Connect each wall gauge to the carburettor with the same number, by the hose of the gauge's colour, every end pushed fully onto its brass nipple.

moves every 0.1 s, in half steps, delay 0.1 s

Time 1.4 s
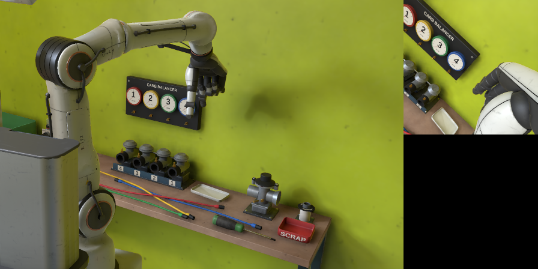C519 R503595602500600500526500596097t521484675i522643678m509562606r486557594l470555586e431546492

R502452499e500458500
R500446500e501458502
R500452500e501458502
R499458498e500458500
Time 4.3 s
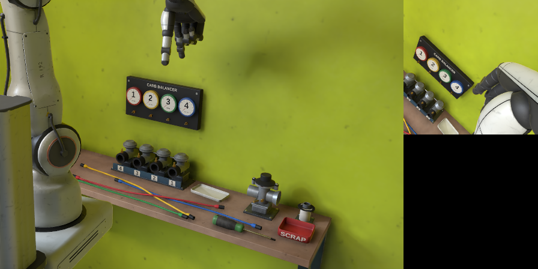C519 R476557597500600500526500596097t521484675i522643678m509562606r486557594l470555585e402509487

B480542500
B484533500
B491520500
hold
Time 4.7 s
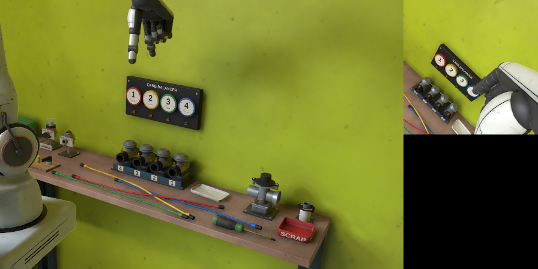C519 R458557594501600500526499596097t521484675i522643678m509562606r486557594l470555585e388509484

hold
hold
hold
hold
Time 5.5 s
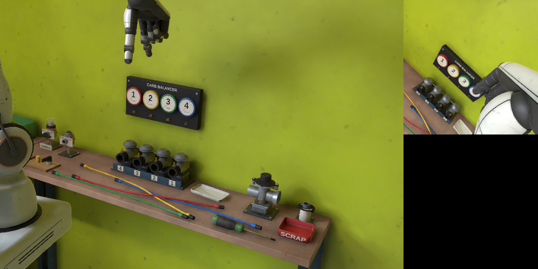C519 R457557594500600500526500596097t521484675i522643678m509562606r486557594l470555585e386509484

R512542532500504504500t500511501i500490500
R515556545503506505500t500515501i500488500
R514566550503506505500t500513501i500489500
R514572554503506505500t500512500i500488500
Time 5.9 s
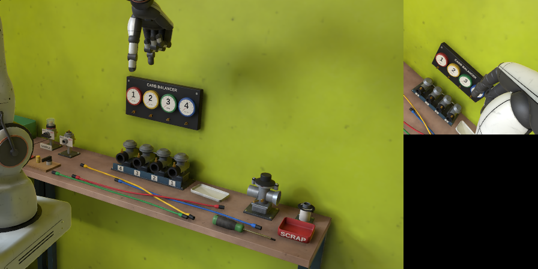C519 R459565601497600501529500596079t522496677i522633678m509562606r486557594l470555585e390508489

R513574556503508505500t500512500i500489500
R510574555505508504500t500510500i500489500
R503572555505508504500t500510500i500489494
R497572553505508504500t500509498i500488487
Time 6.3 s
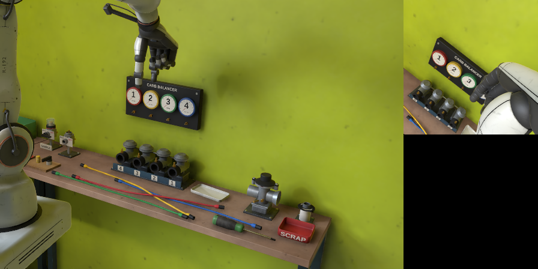C519 R462583615492600502534501594054t522513677i522616678m509562606r486557594l470555585e399509500

R487570555507508503500t500509494i502488480
R478570556508508505500t500509488i502490485
R467564553508508505500t501509484i502490493
R459560553507508508500t500504491i501490499
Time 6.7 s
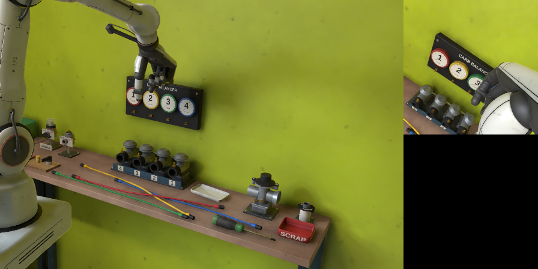C519 R458598627488599505539500592032t522526667i524599657m509562606r486557594l470555585e403510508

R450552549507506508500t501506491i500495500
R444550546509506506500t501510494i500496500
R437544543509506506500t502510495
R430542543507506508500t501508498
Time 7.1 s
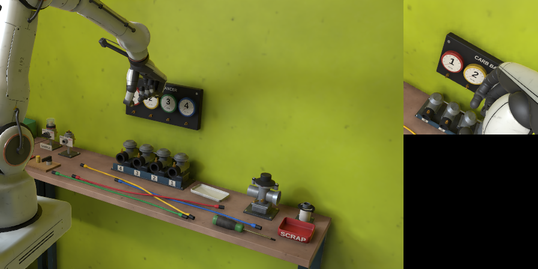C519 R447610638483598510544499590018t523537655i524592657m509562606r486557594l470555585e404512515

R429540541507506508500
R426538536510506508500
R424538532508504509500t500501500
R423540531507504508500t500501500
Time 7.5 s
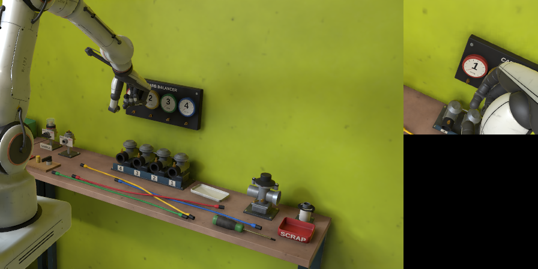C519 R434618646479597514547497588013t524542654i525591657m509562606r486557594l470555585e403513519

R426542528507504508500t500497500i500498499
R427548526506506510500t500500499i500496498m500500499r500500499l500500499
R431554525505506509500t500502500i500499499m500501500r500501500
R436562522504508507500i500498500m500500499r500500499
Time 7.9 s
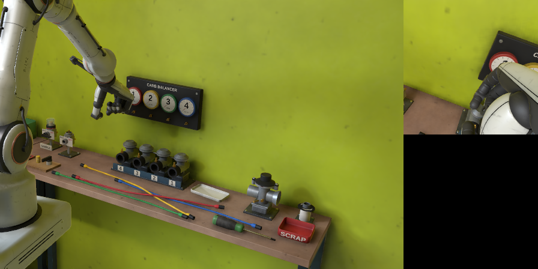C519 R416629654473594519551497586012t524542654i525589656m509561605r486557593l470555585e401516527

R448568518504508507500i500501501m500500501r500500501
R454574516504508507500l501500500
R464580515503510505500
R474582511504510502500
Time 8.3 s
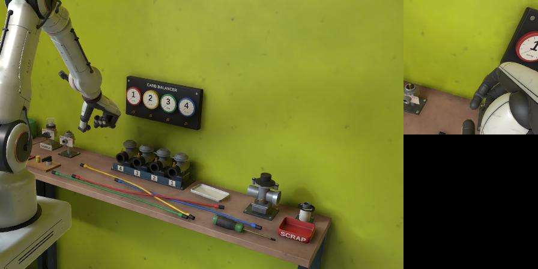C519 R406643658470593522555498583010t524544654i525590657m509561605r486557594l470555584e399519535

R482584509502510503500
R488588507502510503500
R497586507501510502500
R501580502503510501500
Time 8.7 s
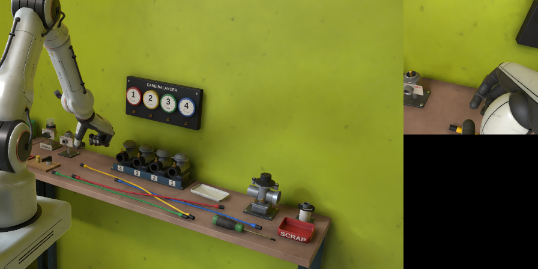C519 R401661661469592525561499579010t524544654i525590657m509561606r486557594l470555584e398528547

R503564498
R502548496502504499500
R502528499
R501516497
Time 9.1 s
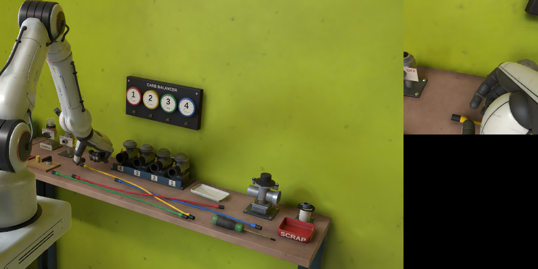C519 R402676662470592527565499576010t524544654i525590657m509561606r486557594l470555584e398536556

hold
hold
R502498499
hold
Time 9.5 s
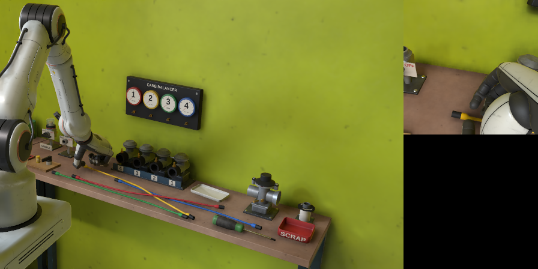C519 R402679662471592527565498576010t524544654i525590657m509561606r486557594l470555584e398537558

hold
hold
R501496497
R501496495
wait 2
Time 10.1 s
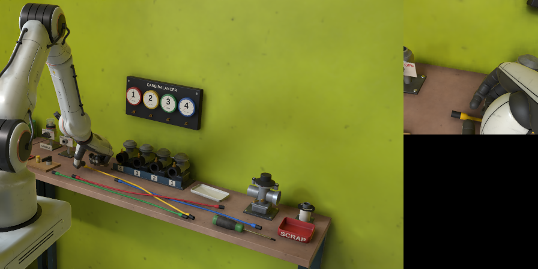C519 R402678661471592527565498576010t524544654i525590657m509561606r486557594l470555584e398537557

hold
R498498501
R498500504
R496500505498498501500
R496502505
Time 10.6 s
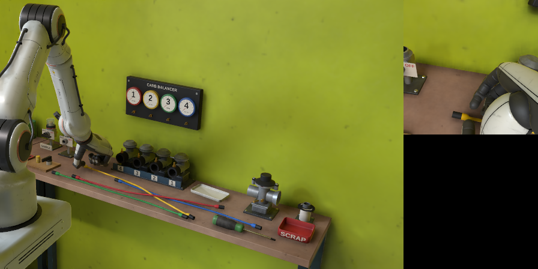C519 R401679662470592526565499576010t524544654i525590657m509561606r486557594l470555584e398537558

R497500507
R494502506
R494502506
R496502505500498500500
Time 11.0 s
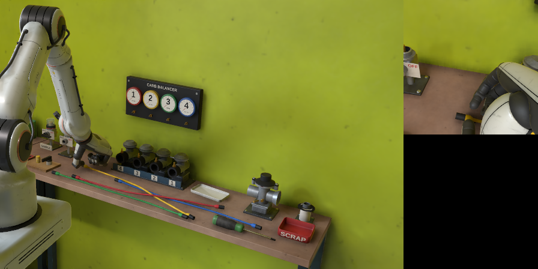C519 R400680664470592526564499577010t524544654i525590657m509561606r486557594l470555584e398539559

R496502505
R495504503
R497506502
R497506502
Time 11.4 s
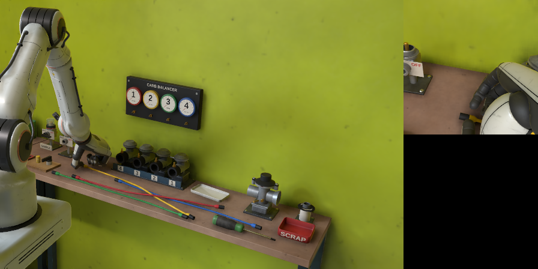C519 R399681665470592525563499577010t524544654i525590657m509561606r486557594l470555584e397540560

R498506501
R499506498
R501508497
R501508497
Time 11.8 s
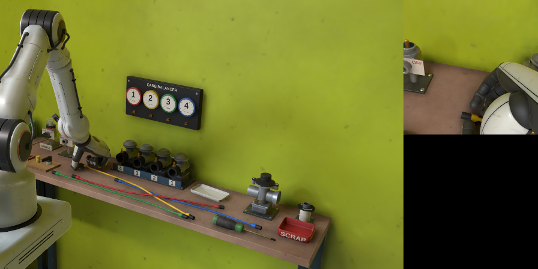C519 R398683666470592526564499577010t524544654i525590657m509561606r486557594l470555584e397541561

R501498497
hold
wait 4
Rt500502501i500497500
Rt500504500i500495500
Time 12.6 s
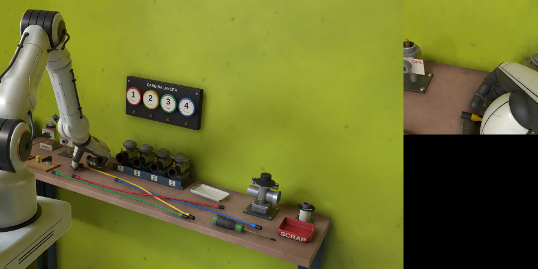C519 R398683665470592526564499577010t524544654i525590657m509561606r486557594l470555584e397541561

Rt500504500i500495500
Rt500503500i501495500
Rt500502500i501495500
Rt500502500i501495500
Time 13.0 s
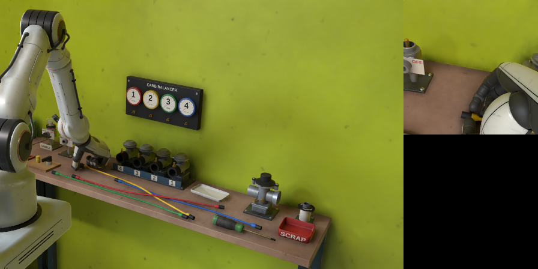C519 R398683665470592526564499577003t524548655i525585657m509561606r486557594l470555584e397541561

Rt500503500i500495500
Rt500504500i500495500
Rt500499500i500498500
Rt500502498i500497497m500501499r500500499
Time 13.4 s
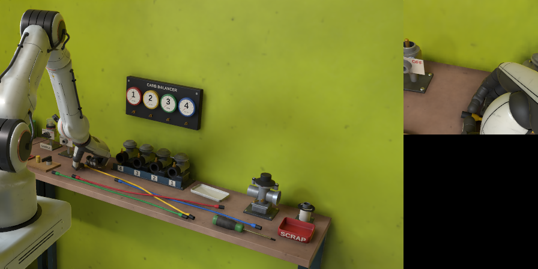C519 R398683665470592526564499577000t525551655i526579658m509561605r486557594l470555584e397541561

Rt500506496i501493495m500500496r500500496l500500497
Rt501510496i502491495m500499495l501500496
Rt501506498i501494498m500500495r500500496l501501496
Rt500504499i500497499m500500495r500500496l501501496
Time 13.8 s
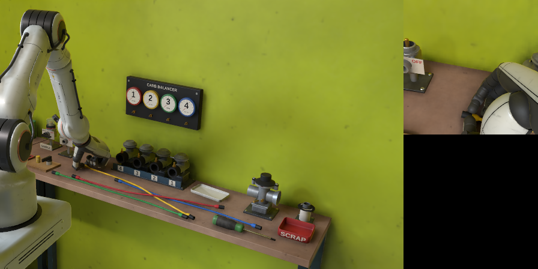C519 R398683665470592526564499577000t524551654i526578655m509561602r486557591l470556582e397541561

Rm500500496r500500496
Rm500500496r500501496l500501497
Rt501504498m500500496r500501496l500501497
Rm500500496r500501496l500501497
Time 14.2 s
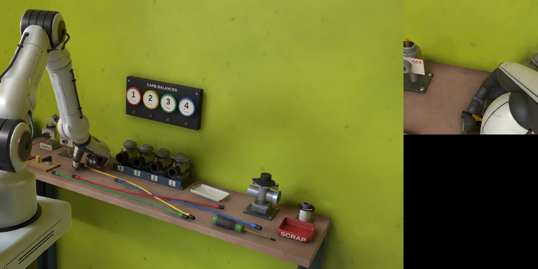C519 R398683665470592526564499577000t524551654i526578656m509561596r486557586l470557577e397541561

R501492497m500500496r500501496l500501497
R501482497503502501500
R499466491i501496498m500502498r499502498l500501498
R498454485500502500500
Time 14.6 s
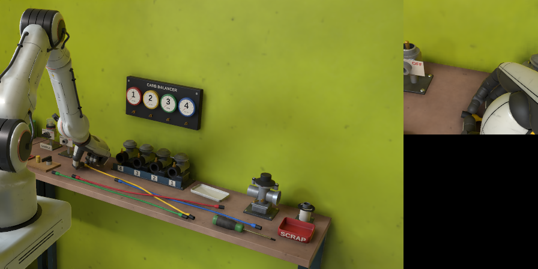C519 R398680665470591527564499577000t525551654i526578656m509562591r486558581l469558573e397539559

R496440481500502500500t500505498i501495498m500502498r499502499
R494438478500502500500t501507498i501494498m500501499r500502499
R492438475500502500500t501508497i501493497
R491446470t501509496
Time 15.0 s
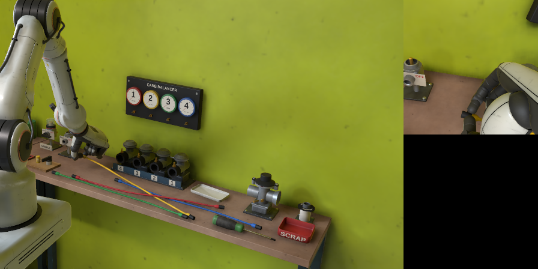C519 R397668661471591528566498575000t525551655i526578657m509564589r486561580l469559572e395530550

R487462459500502500500i502491496
R480482447t501510495i502491495
R475494440
R474500438498500501500t501511495i501490495
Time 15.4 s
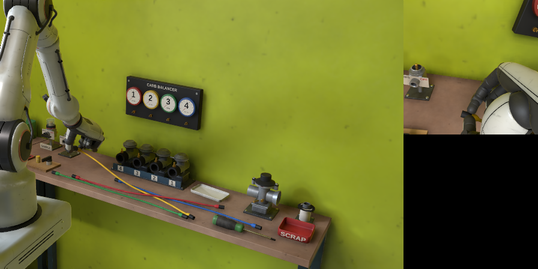C519 R394661652471591529567498574000t525552654i527577656m509564589r486561580l469559572e393523542

R478512445498502501500
R481524458
R490542476
R497554495t500508496i501493497
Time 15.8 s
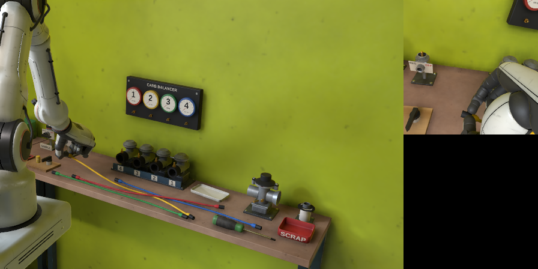C519 R389665642471591529568498574000t525552655i526577657m509564589r486561580l469559572e391523541

R506556513498502501500t500505497i501496498r499501499
R512548528t500506497i501495498
R518538534t500507497i501494497
R518530534503502501500t501509496i501493496
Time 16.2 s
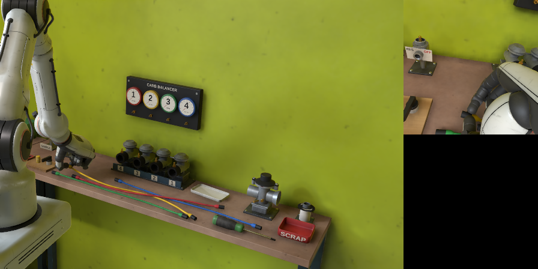C519 R390677646471592528568499573000t525551655i526577657m509564589r485562579l469559572e392531552

R513522522t501510496i501492496
R507516508t501511495i502491495
R503506501i502490495
Rt501508496i501493497
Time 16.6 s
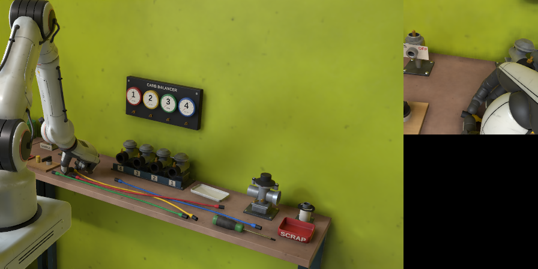C519 R393682650471591529569499573000t524552655i526577657m509564589r485562579l469559572e393535556

Rt501505497i501496498
hold
Rt500504498
R501496497t500502499i500498499
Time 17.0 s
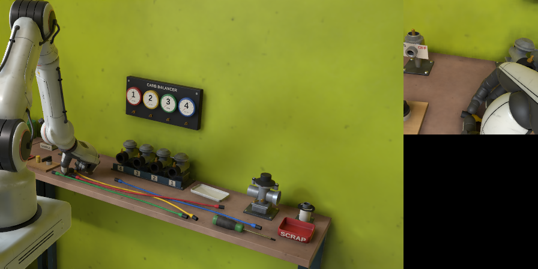C519 R393682650471591529569498573000t525551655i527578657m509564589r485562579l469559572e392535556

Rt499500500i499500500
R501496497t500499500i499501500
Rt500498500i500502500
Rt501498500i500502500
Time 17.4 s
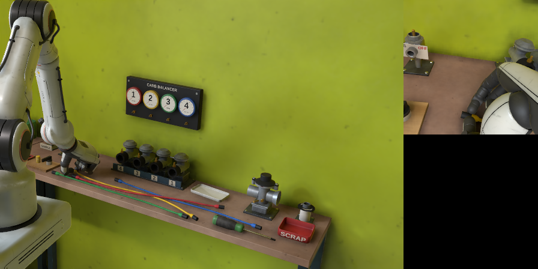C519 R393682650471591529569498573000t524550655i526579657m509564589r485562579l469559572e392535556

Rt500495500i499506500m500499502r500499501l500499501
Rt500493500i499510500m500499508r500497504l501498505
Rt500496500i499508499m500499508r501495506l501498504
Rm500500509r500498508l501498508
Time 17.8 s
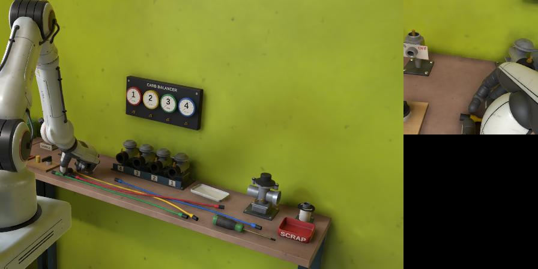C519 R393682650471591529569498573010t524544655i525587657m509563594r486559582l469557575e392535556

Rm500499508
Rm500500503r500499504l500500504
R501490497m499500503r500500503l501500503
R503482498m499500503r500500503
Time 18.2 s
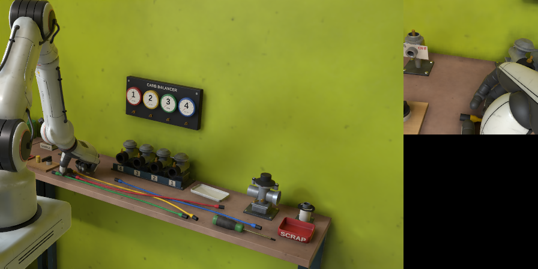C519 R393682650471591529569498573011t525544655i525590656m509562602r486557590l469556582e392534555

R510472494m500500503r500500503l501500502
R524470485500502500500
R548472471500506500500m500500501l500500501
R570482457500508500500
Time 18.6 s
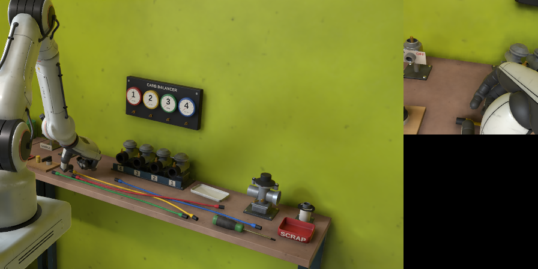C519 R395677649472591530569498572011t525544655i525590657m509562605r486557593l470556584e394531552

R583488452499508498500
R592492451499508498500
R598494457499508498500
R600496465499506498500
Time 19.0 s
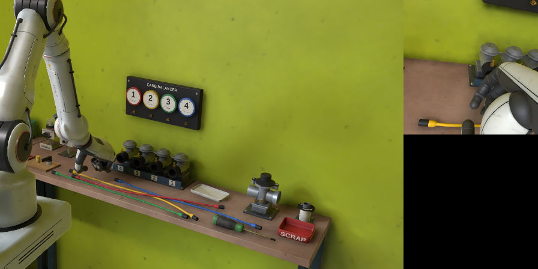C519 R412674640474591531573498568011t525544655i525590657m509562605r486557593l469556585e401527546

R598496473497506499500
R593500476497506499500
R569510482496504498500
R541518487
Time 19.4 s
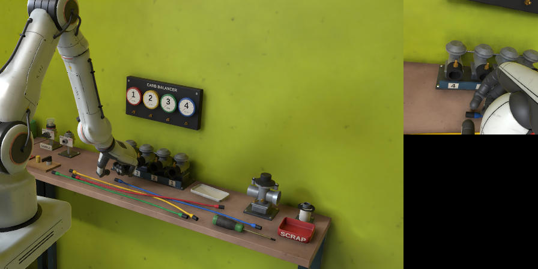C519 R436674633476592530576499565011t525544655i525590657m509562605r486557593l469556585e413527543

R518520491499502498500
R507516496
R500508500
hold
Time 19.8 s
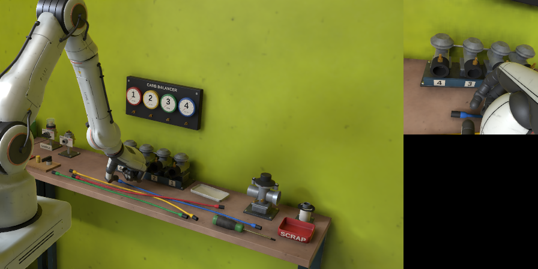C519 R440678632476592530577499564011t525544655i525590657m509562605r486557593l469556585e415529545

hold
hold
R497498499
R497500502
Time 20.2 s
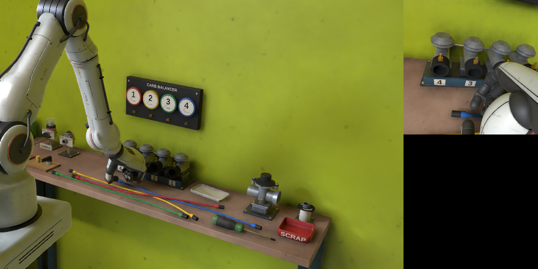C519 R439679632477593530577499564011t525544655i525590657m509562605r486557593l469556585e415529545

R495500503503500501500
R493500504
R493500504
R494500506501502502500
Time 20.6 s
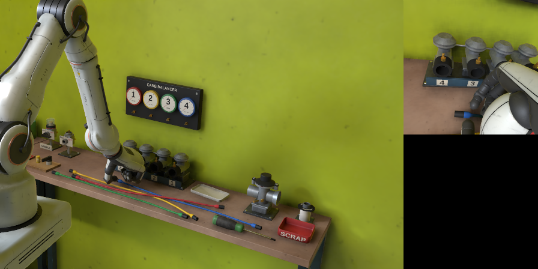C519 R438679633476592531577499564011t525544655i525590657m509562605r486557593l469556585e414530546

R494502506
R493502504503500501500
R493504504
R495506503
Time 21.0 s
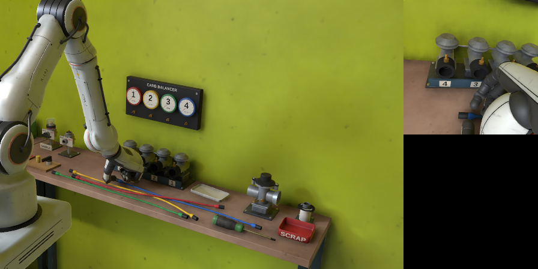C519 R437680635476592532577498563011t525544655i525590657m509562605r486557593l469556585e414530547

R497506502
R498506501
R498506501
R499506498
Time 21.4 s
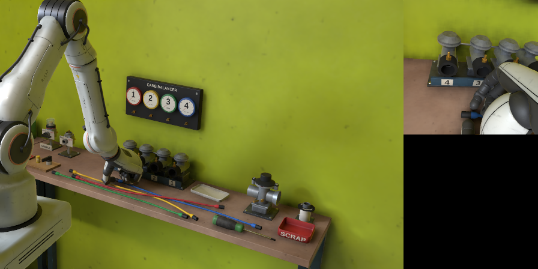C519 R436682636476592532577498563011t525544655i525590657m509562605r486557593l469556585e414532549

R499508498
R501508497
R501496497
Rt499500500
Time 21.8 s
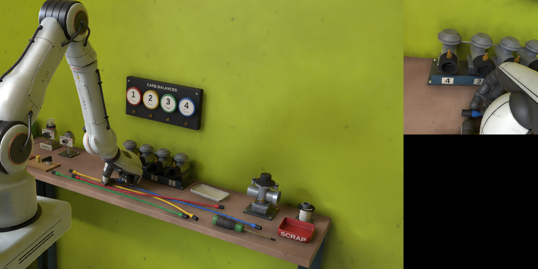C519 R436682636476592532577499563010t525544654i525590657m509562605r486557593l469556585e414532550

hold
hold
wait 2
Rt499503500i500497500
Rt500504500i501495500
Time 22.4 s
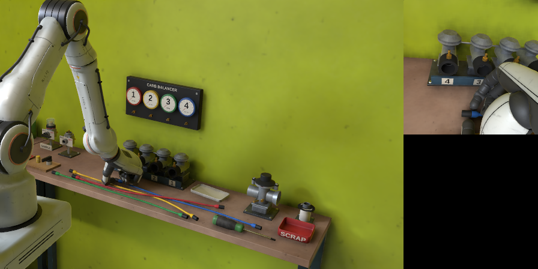C519 R436682636476592532577499563010t525544654i525590657m509562605r486557593l469556585e414532549

Rt500504500
Rt500503500i501495500
Rt499503500i500495500
Ri500498500
